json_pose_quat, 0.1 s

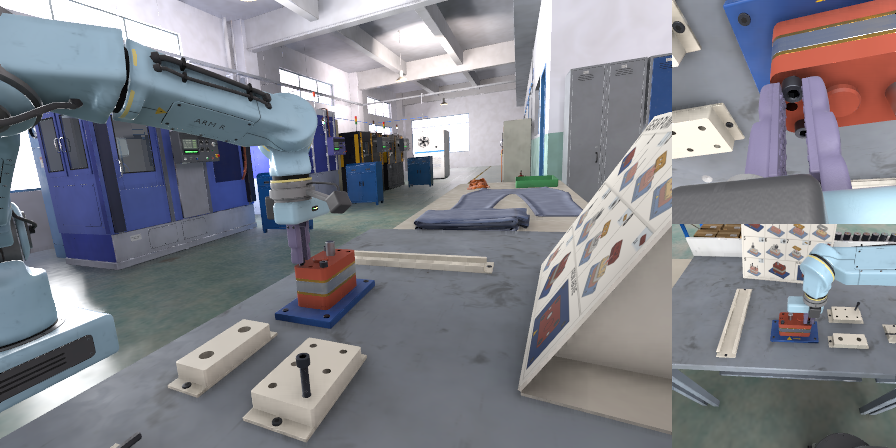R 274 -480 97, 0 0 -100, 100 0 0, 11. Camera -171 -785 237, 87 46 -18, 45 -89 -8
{"arm": {"position": [0.274, -0.480, 0.097], "rotation": [0.000, 0.708, 0.706, -0.002], "gripper": 0.011}}

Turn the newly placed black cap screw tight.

{"arm": {"position": [0.273, -0.479, 0.097], "rotation": [0.000, 0.772, 0.635, -0.002], "gripper": 0.000}}
